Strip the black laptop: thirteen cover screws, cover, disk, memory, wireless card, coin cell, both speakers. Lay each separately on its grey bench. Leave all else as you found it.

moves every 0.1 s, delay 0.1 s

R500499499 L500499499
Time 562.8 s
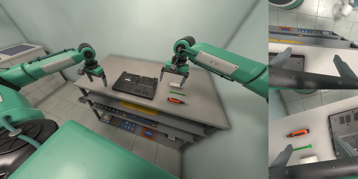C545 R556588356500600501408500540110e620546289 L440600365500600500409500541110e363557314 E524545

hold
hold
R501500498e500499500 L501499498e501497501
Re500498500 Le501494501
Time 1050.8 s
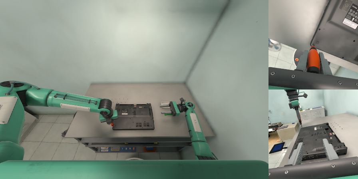C546 R555656349401512499499499600050e595647258 L460659320500600500589500545026e374570308 E500546

L500505499500438499500e496517492
L500505499500438499500e496518491
L500505499500438499500e496520490
L500505499500438499500e496519490
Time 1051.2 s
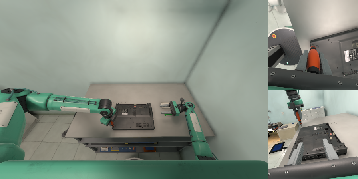C546 R555657349401512499499499600050e595647258 L460660320499600500521500598026e372577305 E500546

L500505499500438499500e495518490
L500505499501438499500e496518490
L500505499501439499500e497518490
L500505499501438499500e497518489
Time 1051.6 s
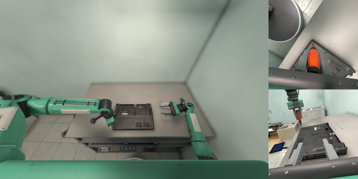C546 R555657349401512499499499600050e595647258 L460659320499600500437500578026e371583302 E500546

L500505499501438499500e498519489
L500505500501437499500e499519489
L500505500500438499500e499519489
L500505500500439499500e499518489
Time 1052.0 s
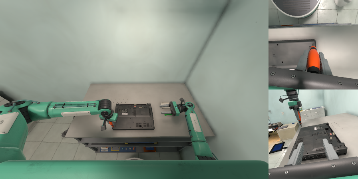C546 R555657350401512499499499600050e595647258 L460660320500600499400500498026e371590298 E500546

L500505500501439499500e500518489
L500505499501438500500e500519489
L500505500501438500500e501519489
L499505500501442500500e501518489
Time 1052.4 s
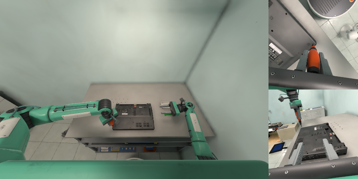C546 R555657350401512499499499600050e595647258 L460659320500600500438500422026e371597294 E500546

L499505500501463500500e501512492
L499505499501485500500
hold
hold
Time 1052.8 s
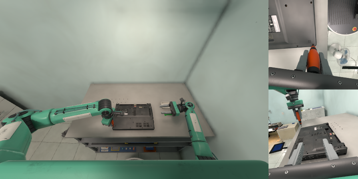C546 R555657350401512499499499600050e595647258 L460659320500600500477500403026e371599292 E500546

L499501500
L499498500500503499500
L499498499500523499500
L499498498500546500500
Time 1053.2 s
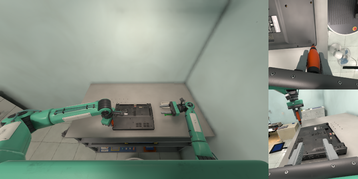C546 R555657349401512499499500600050e595647257 L460659320501600500463500407026e371598292 E500546

L500498498501557500500e499483510
L500498499500560500500
L499499500500560500500
L499499500500560500500e500483510
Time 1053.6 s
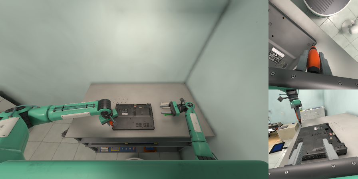C546 R555657349401512499499500600050e595647258 L460659319501600500405501469026e370592296 E500546

L499499499500560500500
L500499499500560500500
L500499499500560500500e502485509
L500499499500560500500
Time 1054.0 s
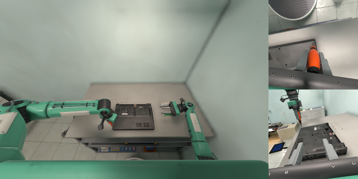C546 R555657349401512499499499600050e595647258 L460659319501600500416501554026e370585300 E500546

L500499499500560500500
L500499499500559500500e503485509
L500499499501560500500
L500499500501561500500
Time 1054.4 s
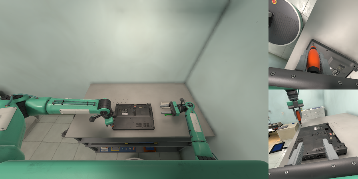C546 R555657349401512499499500600050e595647257 L459659319500600500490500599026e371578303 E500546

L501499499500561500500e505486509
L500499499500559500500
L500499499500560500500e506484509
L500499499500560500500
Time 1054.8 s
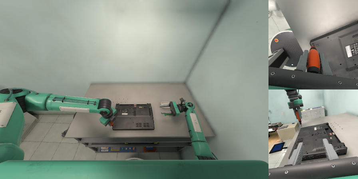C546 R555657349401512499499500600050e595647257 L460659319500600499572500570026e373572306 E500546

L500499499500560500500
L500499499500560500500e507483509
L500499499500560500500
L501499499500559500500
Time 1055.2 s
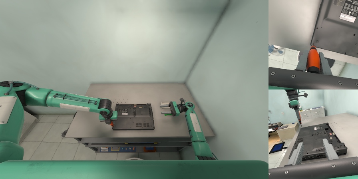C546 R555657349401512499499499600050e595647257 L460659320500600499599500488026e376565310 E500546

L500500499500560500500
L500499499500560500500e507482508
L500499499500560499500
L500499499500556500500
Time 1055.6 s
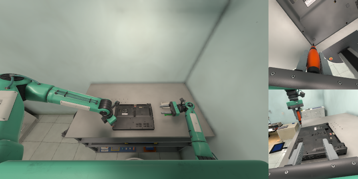C546 R555657349401512499499499600050e595647257 L460659319500600500552500415026e379559313 E500546

L500503499500535500500
L500505499500509500500
L500504498500477500500
L499504498500452500500
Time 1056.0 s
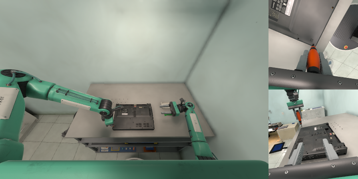C546 R555657349401512499499499600050e595647258 L460660320499600500537500407026e379558314 E500546

L499504499500441499500e492517493
L499504499500439499500
L499504499500438500500
L500504499500438500500
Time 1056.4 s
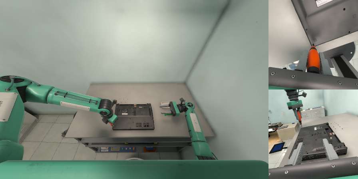C546 R555657349401512499499499600050e595647258 L460659320499600500595500468026e376564311 E500546

L499504499500437499500
L499504499500438499500
L500504499500438499500e495517492
L500504499500439500500
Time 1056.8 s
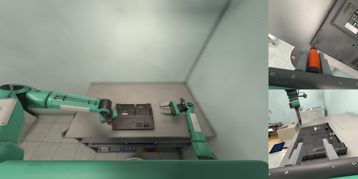C546 R555657349401512499499499600050e595647258 L460659320500600500584500554026e374571308 E500546

L500504499500438500500
L500504499501438499500
L500504499501437499500e496519490
L500504499500438499500e498516492
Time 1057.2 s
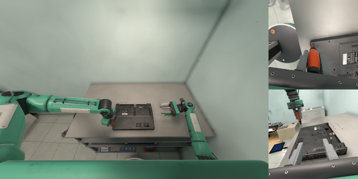C546 R555657349401512499499499600050e595647258 L460659320499600500510500599026e372578304 E500546

L500504499500438499500e497517491
L500504499501438499500e497518490
L500504499501438499500e497518489
L500504500500438499500e498517490
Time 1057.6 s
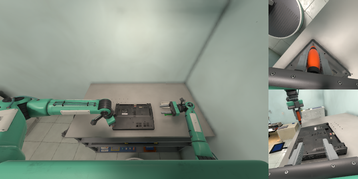C546 R555657349401512499499499600050e595647258 L460659320500600500429500570026e371584301 E500546

L500504500500438499500
L500504499501438500500
L500504499501438500500
L499504500501438499500e499517489
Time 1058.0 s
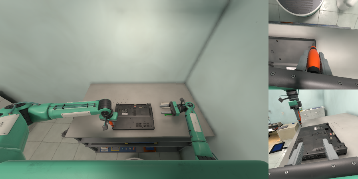C546 R555657349401512499499499600050e595647258 L460659320500600500401500488026e371592297 E500546

L499504500501438499500e500516490
L499504500500437500500e501517490
L500504500500438500500e502518489
L499504499501442500500e502517489
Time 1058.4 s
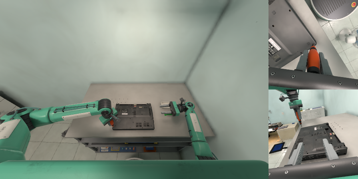C546 R555657349401512499499499600050e595647258 L460659320500600499447499415026e371598293 E500546

L499504499501463500500
L499505499501485500500
L499505499500496500500
hold
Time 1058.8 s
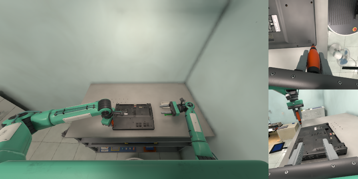C546 R555657350401512499499499600050e595647258 L460659320500600500477500403026e371601291 E500546

hold
L499501499
L499498499500503500500
L499498499500524500500
L500498499501546500500
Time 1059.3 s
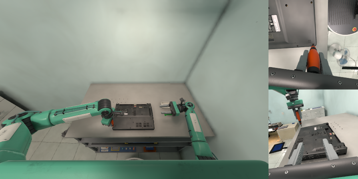C546 R555657349401512499499500600050e595647258 L460659320500600500471500404026e371599291 E500546

L500498499501557500500e498483510
L500498498500560500500
L499499499499560500500
L499499499499560500500e500483510
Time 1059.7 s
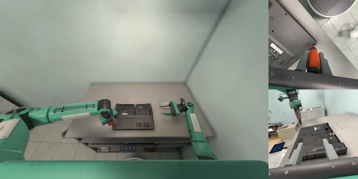C546 R555656349401512499499500600050e595647258 L460659319501600500409501459026e370593295 E500546

L499499499500559500500
L500499500501560500500
L500499499500560500500e502485509
L500499499500560500500
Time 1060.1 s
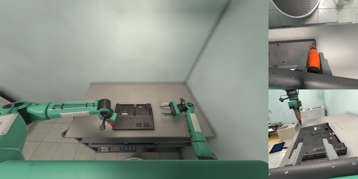C546 R555657349401512499499499600050e595647258 L460659319501600500411501545026e370586299 E500546

L500499500500560500500
L500499499500560500500e502485509
L500499499500560500500
L500499499500560500500
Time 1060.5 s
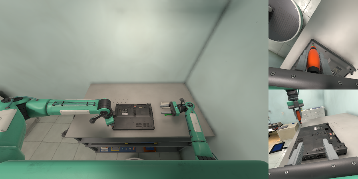C546 R555657349401512499499500600050e595647257 L459659319500600499479501598026e371580302 E500546

L500499499501560500500e504484509
L500499499501560500500
L500499499500560500500
L500499500500560500500
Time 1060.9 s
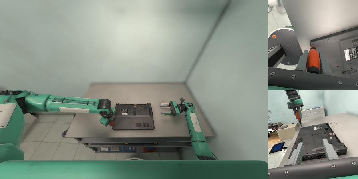C546 R555657349401512499499500600050e595647257 L459659319500600500563500577026e372573306 E500546

L500499500500560500500e506483509
L501499499500560500500
L501499499500560500500
L500499499500560500500
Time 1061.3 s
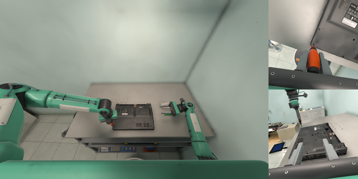C546 R555657349401512499499499600050e595647257 L460659320500600500600500499026e375567309 E500546

L500499499500560500500e506483508
L500499498500560500500
L500499499500561500500
L500499499500556500500
